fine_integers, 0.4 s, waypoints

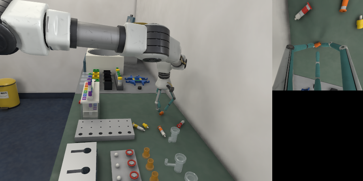R 385 -786 46, 10 -11 -99, 31 95 -8, 32, tips 0 -22 199, 19 11 199, -20 11 199. Base. Camera -460 -444 541, 89 -19 -40, -18 -98 8
38538,-78585,4638,4735,29816,-1459,3205,0,-2209,19900,1942,1138,19932,-1958,1145,19910,0,0,0

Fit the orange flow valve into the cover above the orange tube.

38609,-78675,1505,4719,29733,-1559,3210,0,-2139,19898,1905,1128,19937,-1960,1135,19966,-7,-15,-1
